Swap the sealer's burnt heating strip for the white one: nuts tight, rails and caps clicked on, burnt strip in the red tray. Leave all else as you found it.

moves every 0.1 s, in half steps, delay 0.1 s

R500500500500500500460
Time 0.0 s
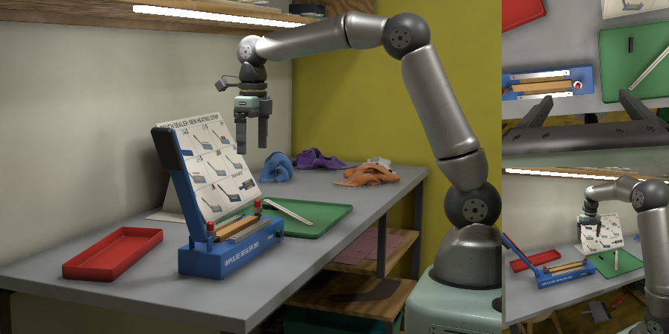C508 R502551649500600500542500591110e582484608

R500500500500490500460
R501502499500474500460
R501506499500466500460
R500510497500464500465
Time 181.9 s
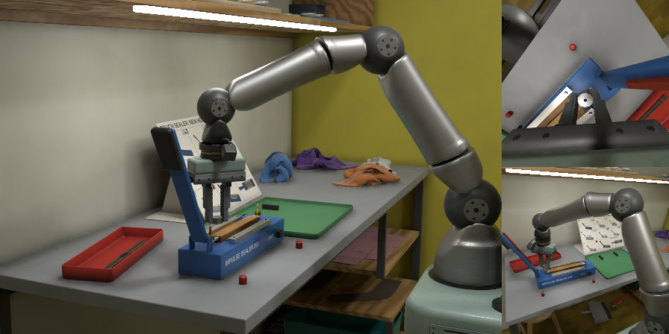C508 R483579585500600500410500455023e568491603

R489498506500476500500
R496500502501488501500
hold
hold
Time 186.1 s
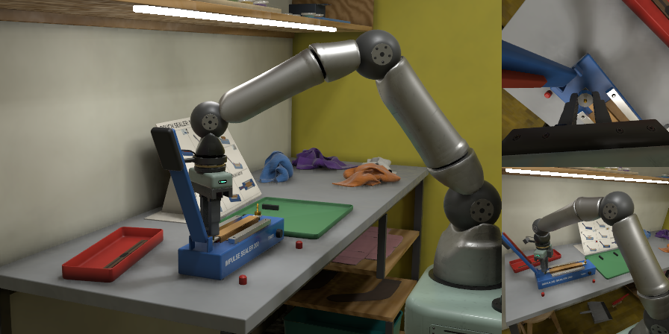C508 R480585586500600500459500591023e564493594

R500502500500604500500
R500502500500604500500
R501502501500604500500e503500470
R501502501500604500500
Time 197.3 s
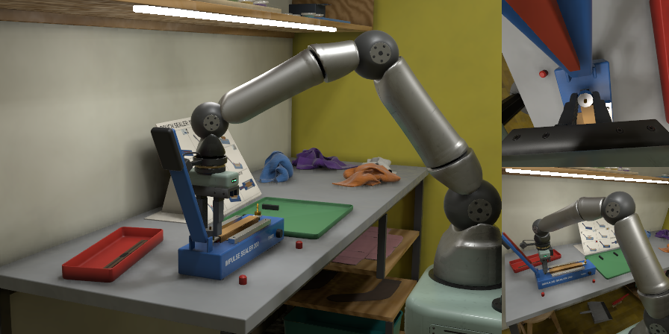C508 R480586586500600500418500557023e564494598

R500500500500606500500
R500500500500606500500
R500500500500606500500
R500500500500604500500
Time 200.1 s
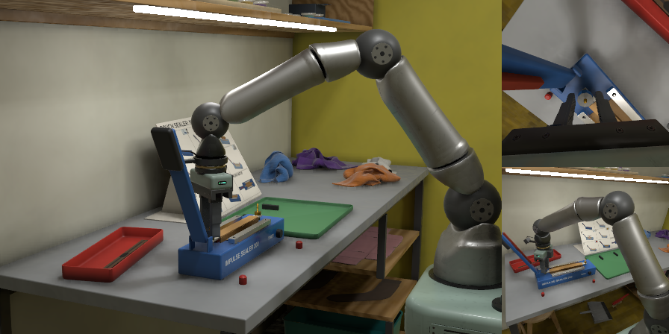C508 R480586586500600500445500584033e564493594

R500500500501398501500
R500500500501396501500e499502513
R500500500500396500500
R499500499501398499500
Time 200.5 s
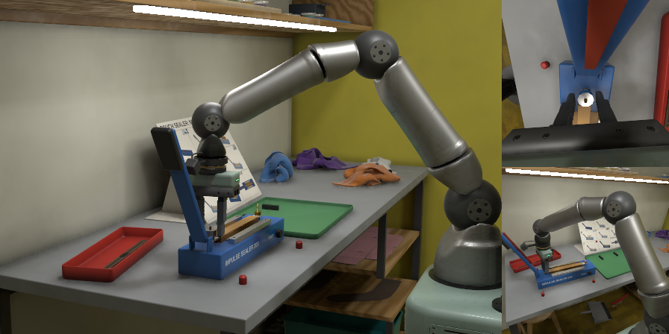C508 R480586586500600500402500519033e564493599

R500500500500398500500
R500500500500396500500
R501500501500396500500
R500500500500398500500
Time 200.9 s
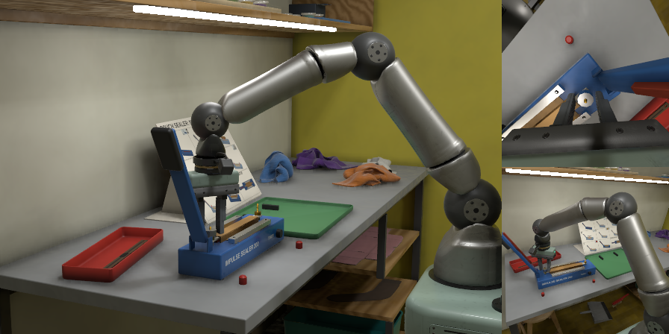C508 R480586586500600500418500443033e563494604

R500500500500398500500
R500500500500396500500
R500500500500404500500
R500500500500442500500
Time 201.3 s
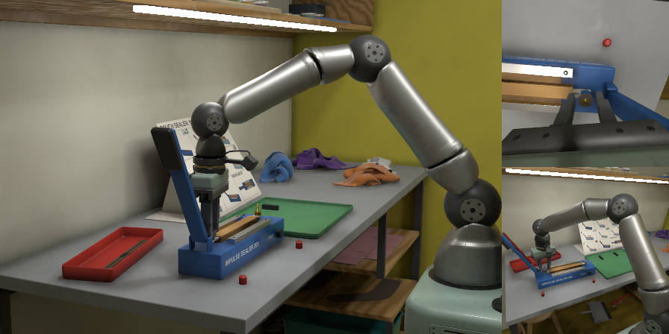C508 R480586586500600500483500401033e562496609

hold
R500500500500498500500
R500500500500500500467
hold
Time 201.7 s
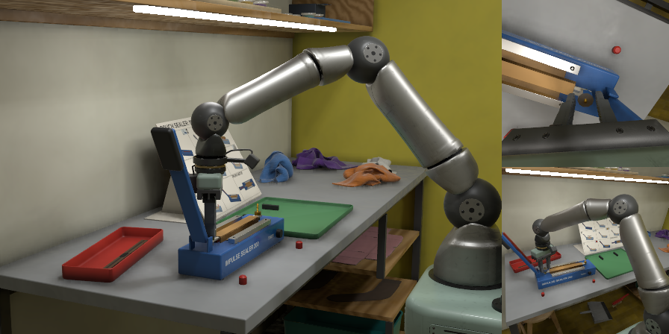C508 R480586586500600500500500400033e562496611

hold
hold
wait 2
R500500500500544500500
R500500500500590500500
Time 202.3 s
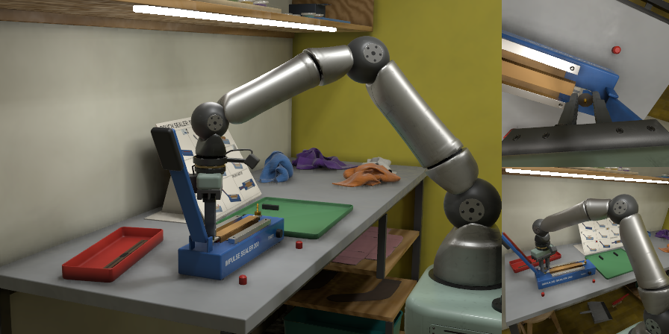C508 R480586586500600500495500400023e562496611

R500500500500602500500
R500500500500602500500
R500500500500604500500
R500500500500604500500
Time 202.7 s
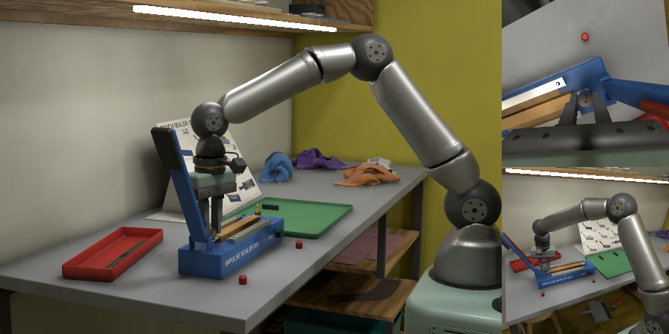C508 R480586586500600500426500433023e563495606

R500500500500602500500
R500500500500602500500
R500500500500604500500
R500500500500604500500e504496471
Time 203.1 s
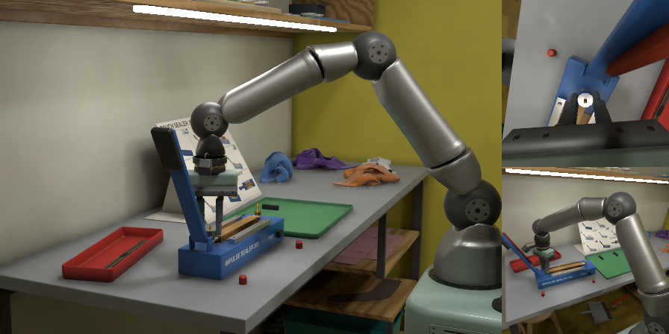C508 R480586586500600500400500506023e563494601

R500500500500602500500
R500500500500602500500
R500502500500604500500
R500502500500604500500
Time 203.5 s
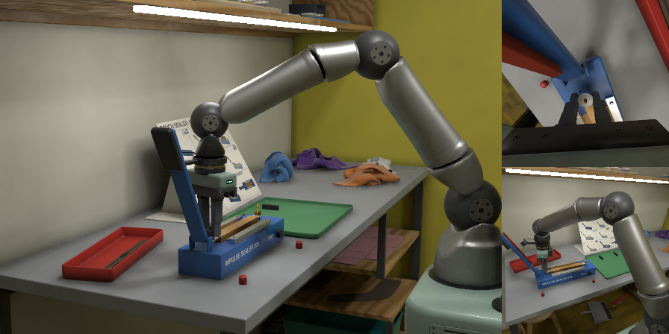C508 R480586586500600500435500576023e564493595

R500502500500602500500
R500502500500602500500
R500502500500604500500
R500502500500604500500
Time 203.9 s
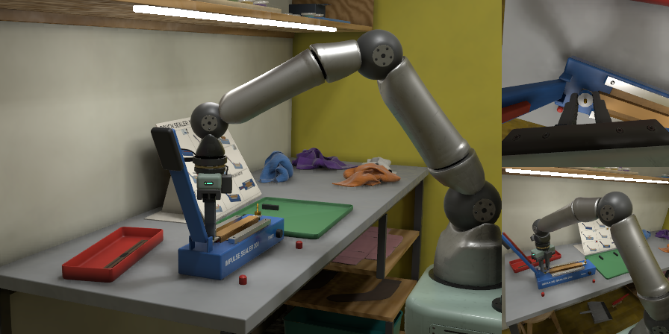C508 R480586586500600500509500600023e564493591

R500502500500602500500
R500502500500602500500
R500502500500604500500
R501502501500604500500
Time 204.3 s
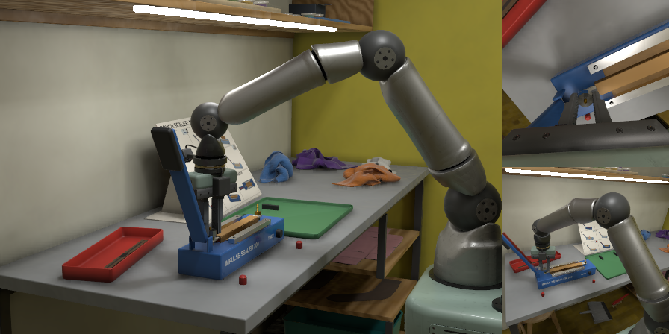C508 R480586586500600500578500563023e564494586

R501502501500602500500e503504470
R500502500500596500510
R500502500500560500500
hold
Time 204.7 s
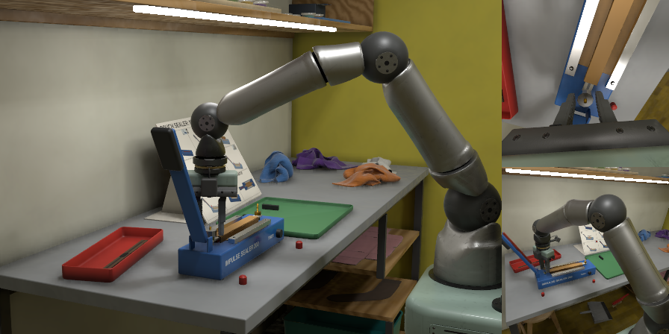C508 R480586586500600500600500495033e565495580

hold
R500500500500492500500
R500500500500456500500
R500500500500416500500
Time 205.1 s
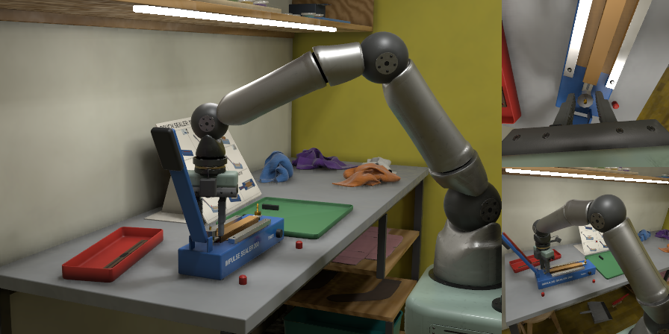C508 R480586586500600500600500499033e565495580

R501498501500398500500
R500498500500396500500
R500500500500396500500
R500500500500394500500
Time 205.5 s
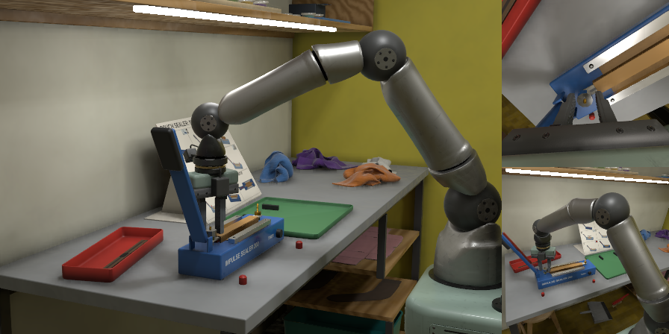C508 R480586586500600500573500569033e565494585

R500500500500394500500
R500500500500396500500
R500500500500396500500
R500500500500396500500
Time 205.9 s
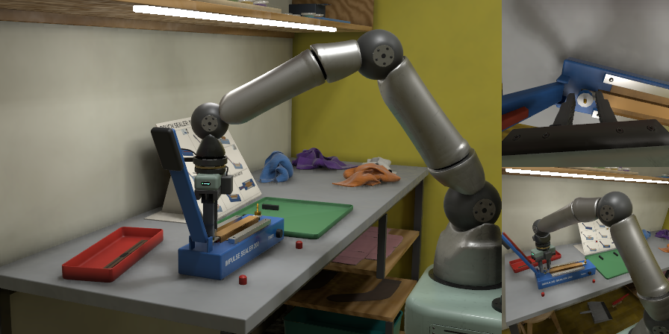C508 R480586586500600500500500600033e564493590

R500500500500396500500
R500500500500396500500
R500500500500396500500
R500500500500396500500
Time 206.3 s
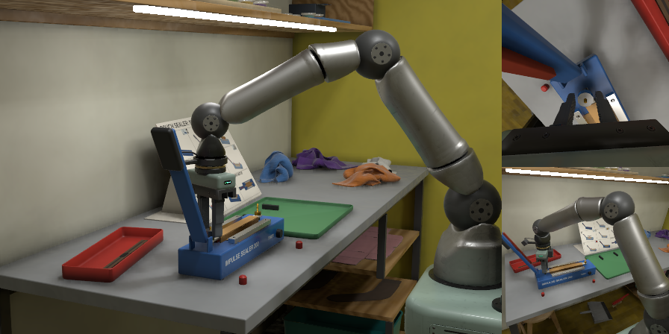C508 R480586586500600500427500569033e564493596

R500500500500396500500e498500514
R500500500500396500500
R499500499500396500500
R500500500500396500500
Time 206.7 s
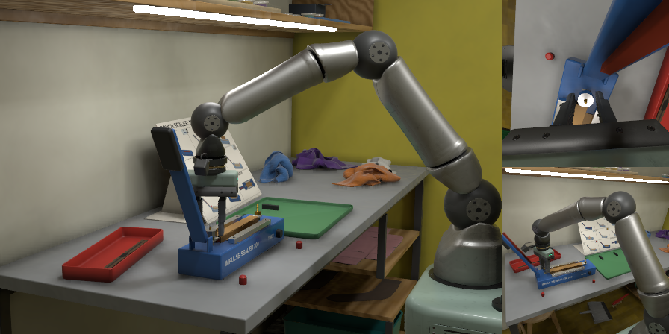C508 R480586586500600500400500495033e563494600

R500500500500396500500
R501500501500396500500
R500500500500396500500
R500500500500396500500
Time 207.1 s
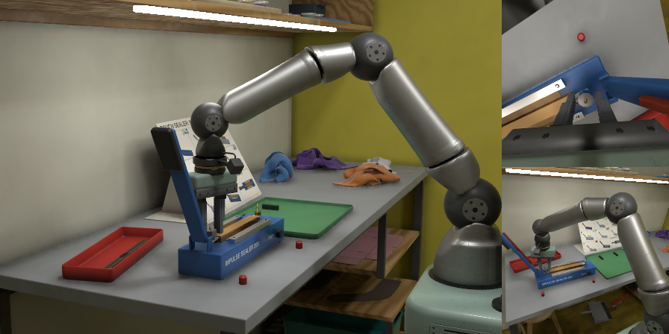C508 R480586586501600500434500425033e563495605

R500500500500396500500
R500500500500404500500
R500500500500440500500
hold
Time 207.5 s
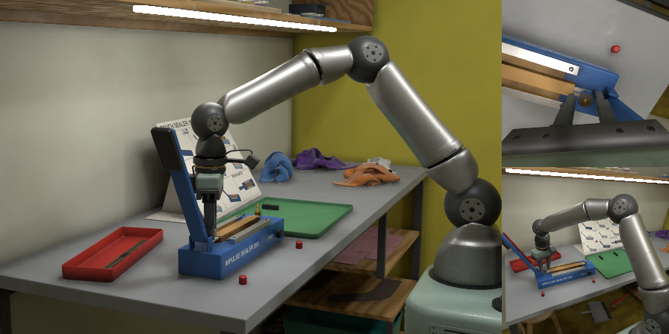C508 R480586586500600500502500400033e562496611

hold
R500500500499500501467
hold
hold
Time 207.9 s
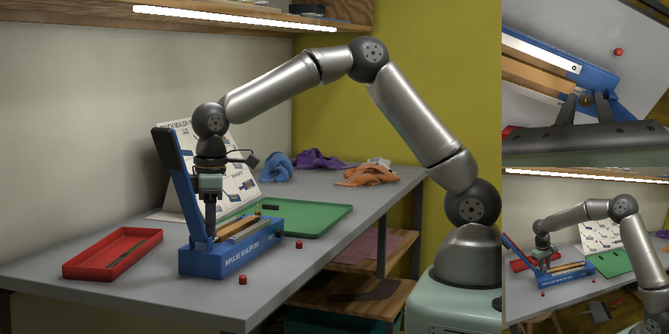C508 R480586586500600500506500400023e562496612

R500500500
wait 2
R500500500500546500500
R500500500500590500500
R500500500500604500500
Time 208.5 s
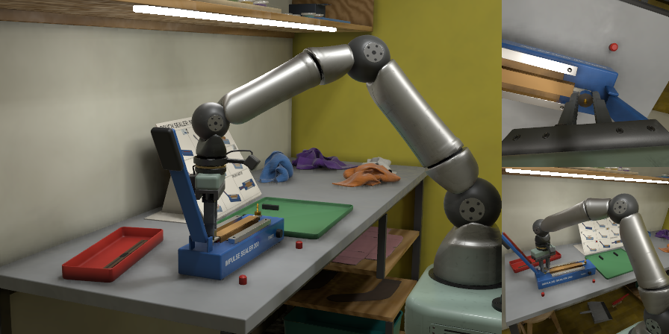C508 R480586586500600500481500402023e562496611

R500500500500604500500
R500500500500604500500
R500500500500604500500
R500500500500604500500
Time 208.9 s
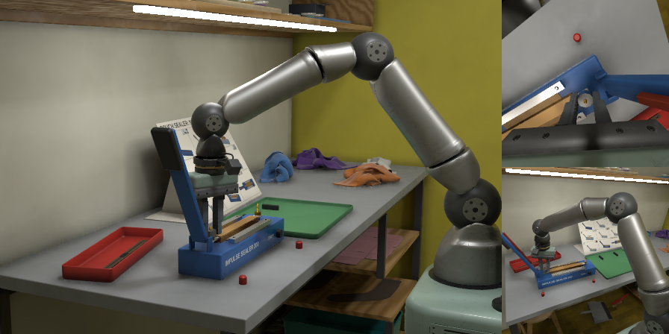C508 R480586586500600500416500445023e563494605

R500500500500604500500
R501500501499604501500
R501500501499604501500e504498471
R501500501500604500500
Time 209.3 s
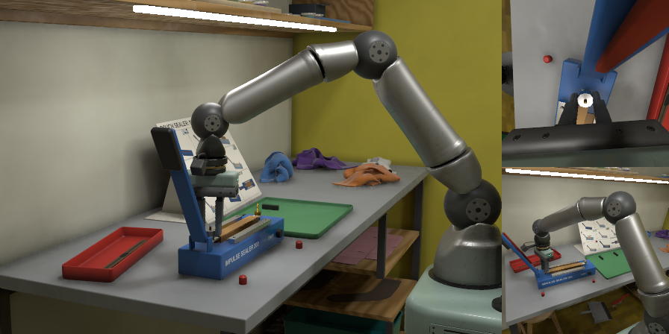C508 R480586586500600500403500523023e564494600

R501500501500604500500
R501500501500604500500
R501500501499606499500
R501500501499606499500
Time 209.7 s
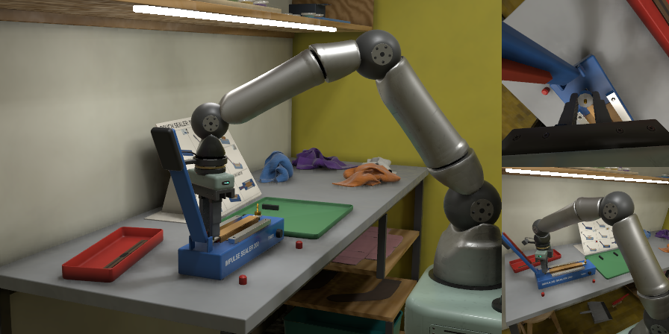C508 R480586586500600500449500586023e564493594

R501500501500604500500
R501502501500604500500
R503502500500604500500
R503502500500604500500
